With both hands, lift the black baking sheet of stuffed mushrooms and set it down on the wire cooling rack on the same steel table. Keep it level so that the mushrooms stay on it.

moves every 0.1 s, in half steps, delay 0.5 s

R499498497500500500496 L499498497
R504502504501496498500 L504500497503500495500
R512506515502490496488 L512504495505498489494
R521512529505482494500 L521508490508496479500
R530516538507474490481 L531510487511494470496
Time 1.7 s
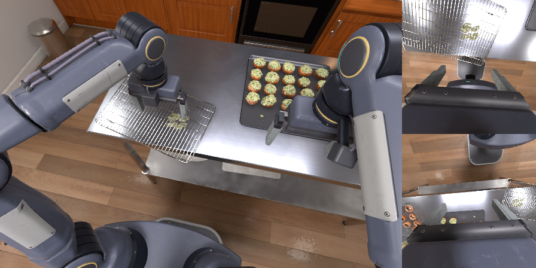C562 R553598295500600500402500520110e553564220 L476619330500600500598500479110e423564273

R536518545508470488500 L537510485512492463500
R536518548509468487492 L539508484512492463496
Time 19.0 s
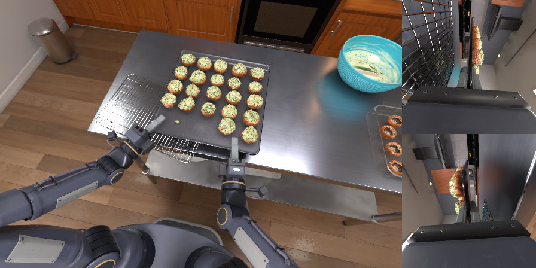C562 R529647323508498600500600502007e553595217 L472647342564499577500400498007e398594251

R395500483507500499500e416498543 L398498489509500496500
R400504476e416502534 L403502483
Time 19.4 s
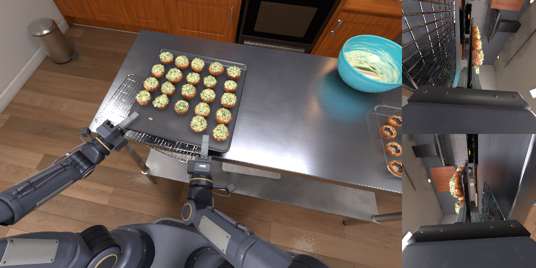C562 R507647325510498599501600502007e539591233 L449647346565499576500400499007e394595245

R448516469 L453514474509500496500
R466518474507498499500 L471516477
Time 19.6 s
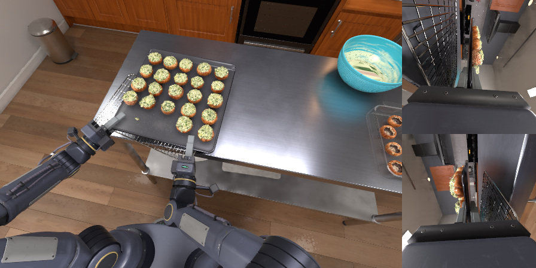C562 R492648325511498599501600502007e531591239 L435648346566499575500400499007e394595244

R482520482 L488518485
R492514489 L497512492
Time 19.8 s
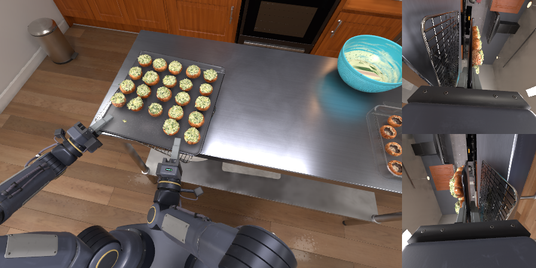C562 R484649323512499599501600501007e522591242 L427649345566499575500400499007e395595245

L504504497
L504494500
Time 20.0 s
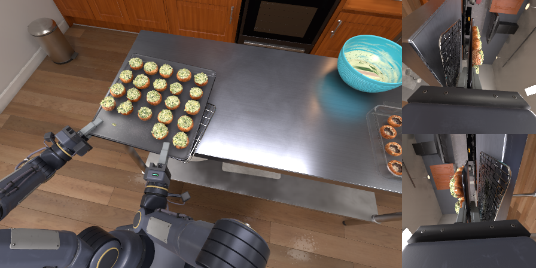C562 R474651320513498599501600502007e514592245 L417651341567499575500400498007e397594248

hold
hold
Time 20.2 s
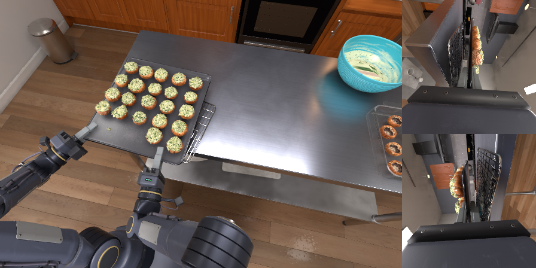C562 R470654317513498599501600502007e509594246 L413654339567498574500400498007e398594252

R499506497 L504504500
R499518497 L505516498e515502550
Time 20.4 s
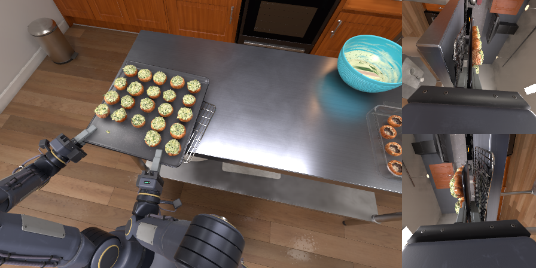C562 R469657316513498599501600502007e506594247 L412656338567498574500400498007e399594256

R499524497504498500500 L504522500504498496500e516504553
R500518496 L505516498e512504542
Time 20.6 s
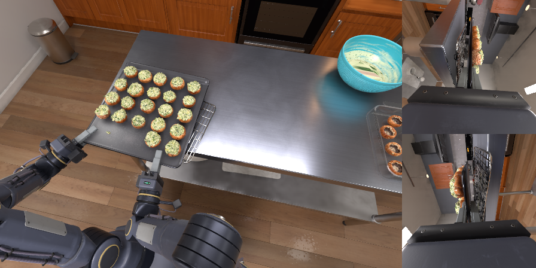C562 R469657316513498599501600502007e506594247 L412657338567499574499400499007e400594257

R500512496504498500500 L505510498504500496500e511502537
R499506497 L505506498e508500529
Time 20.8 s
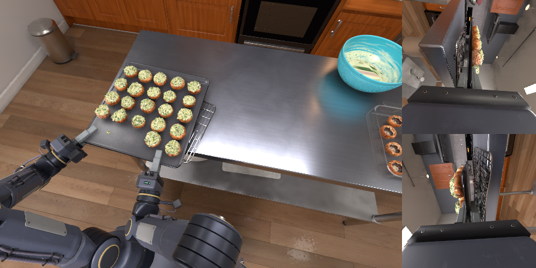C562 R469657316513498599501600502007e506594247 L412657338567498574499400498007e400594257

R499500497505498498500 Le508500520
Le505500516
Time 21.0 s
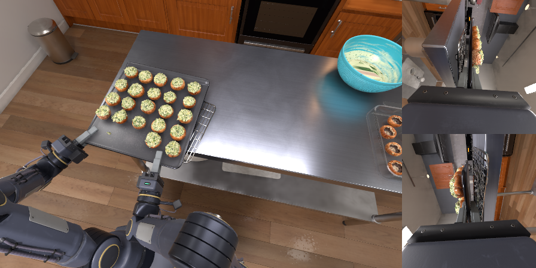C562 R469659316513498599501600502007e504596248 L412659338567498574500400498007e401595261

Le506498510
Le506498510
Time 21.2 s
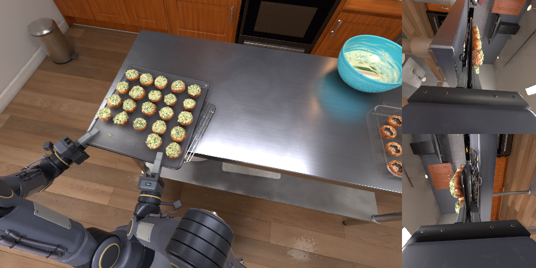C562 R469662316513499599500600501007e502596249 L412662338567499574500400499007e402595265

Le508496511
Le508496511
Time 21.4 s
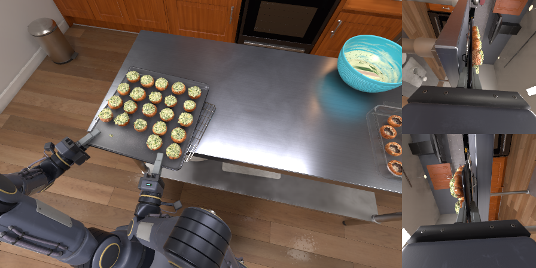C562 R469663316513500599500600500007e502597250 L412663338567500574500400500007e402596266

R499496497499498502510 L505496498500500500510e508496511
R499496497499498502508 L505496498500500500508
R501498498500498500500
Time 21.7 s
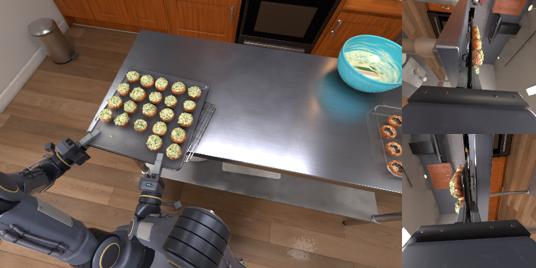C562 R469663316513499599500600501007e502597250 L412663338567500574500400500007e402596267

hold
R504500497
hold
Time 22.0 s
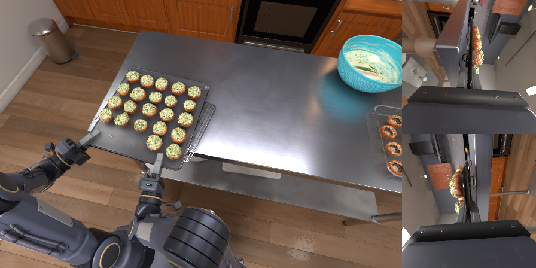C562 R469663316513500599500600500007e502597250 L412663338567500574500400500007e402596267

R502500496 L500500496
R499500484 L491500487
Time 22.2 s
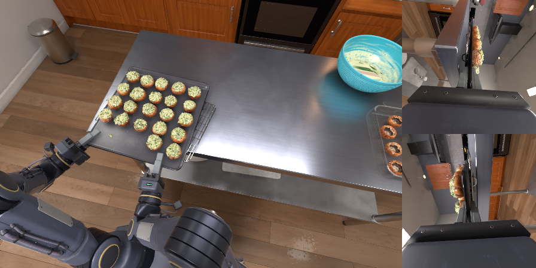C562 R469663316513500599500600500010e502596250 L412663338567501574500400500008e403595267

R497500467 L481498475
R496500446 L466496460
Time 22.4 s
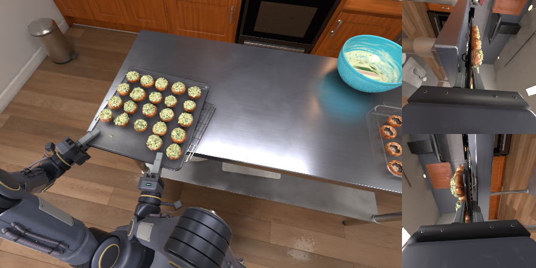C562 R469663316512500599500600500015e502596250 L412663338567500574500400500015e403596268

R496498433 L459498448
R494498428 L455498443
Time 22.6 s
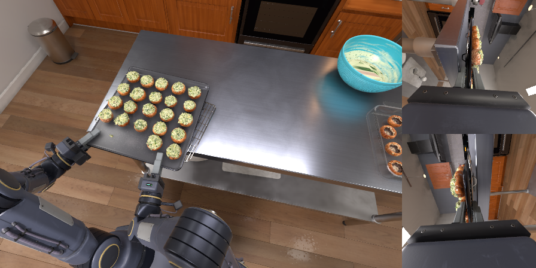C562 R469663316512500599500600500015e502596250 L412663338567500574500400500015e403596268

R493498425 L455498443
R493498425 L452498444500500500500
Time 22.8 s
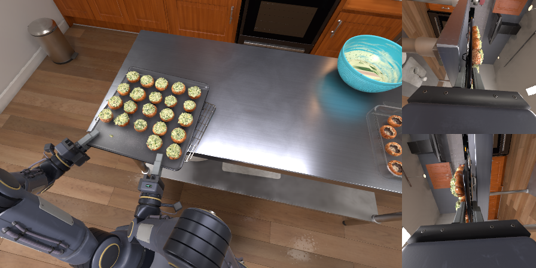C562 R468663314512500599500600500015e502596249 L411663337567500574500400500015e403596268

R492498427500502500535 L454498445500500500535e480508503
R494500441 L463498454e478506495
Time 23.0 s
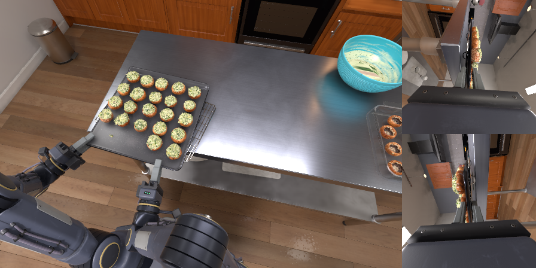C562 R468663308512500599500600500015e501596247 L407663333567500574500400500015e401596267

R497500458 L474498467e481504493
R501498476 L487498482e490504497
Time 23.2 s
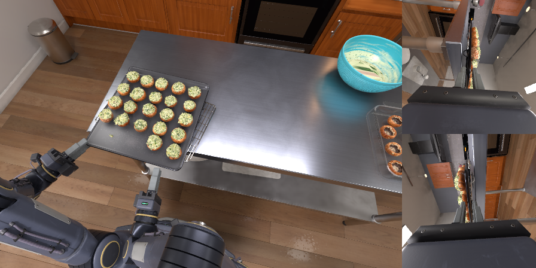C562 R467663303512500599500600500015e500595244 L404663328567500574500400500015e400596266

Le496502498
hold
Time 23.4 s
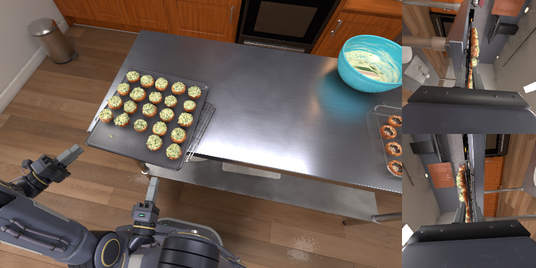C562 R466663293512500599500600500015e498595241 L397663321567500575500400500015e399597266

hold
R500500500
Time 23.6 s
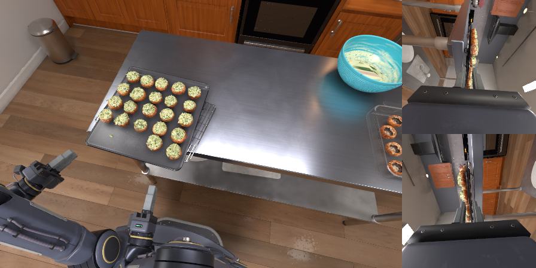C562 R465663289512500599500600500015e496595238 L394663318567500575500400500015e396597266

hold
hold
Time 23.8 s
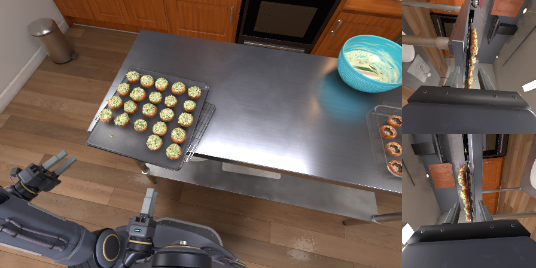C562 R465663286512500599500600500042e496595236 L392663316567500575500400500043e395598265

hold
hold
hold
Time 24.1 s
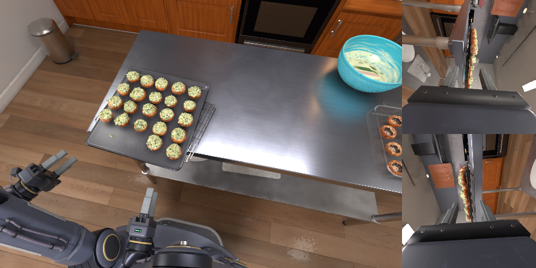C562 R465663286513500599500600500050e496595236 L392663316567500575500400500050e395598265

R505500498 L505498498
hold
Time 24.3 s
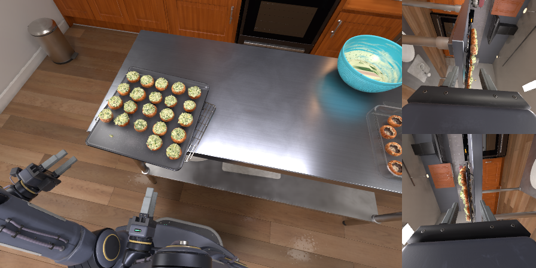C562 R465663286513500599500600500050e495595236 L392663316567500575500400500050e395598265

hold
hold
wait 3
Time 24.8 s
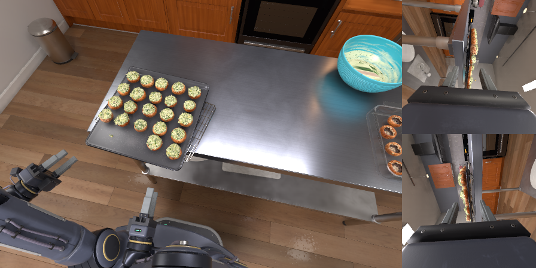C562 R465663286513500599500600500050e495595236 L392663316567500575500400500050e395597265

hold
hold
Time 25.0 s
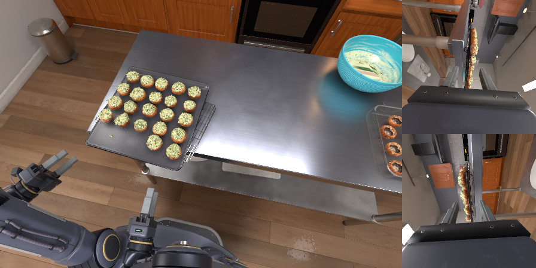C562 R465663286513500599500600500050e496595236 L393663316567500575500400500050e395597265

hold
hold
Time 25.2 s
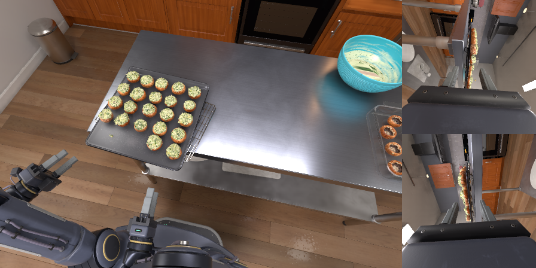C562 R465663286513500599500600500050e496595236 L393663316567500575500400500050e395597265

hold
hold
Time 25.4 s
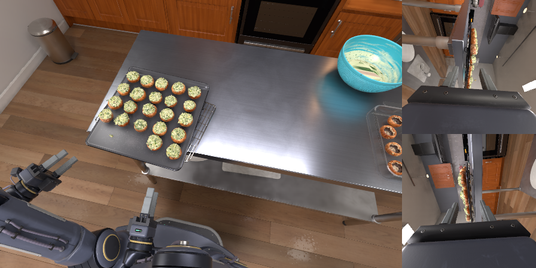C562 R465663286513500599500600500050e496595236 L393663316567500575500400500050e395597265

hold
hold
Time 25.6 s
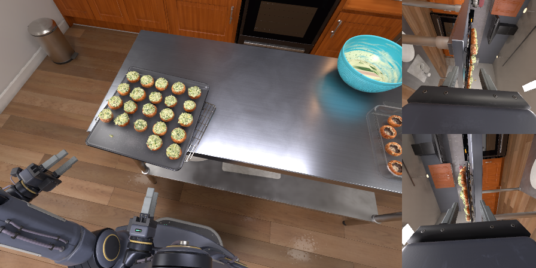C562 R465663286513500599500600500050e496595236 L393663316567500575500400500050e395597265

done
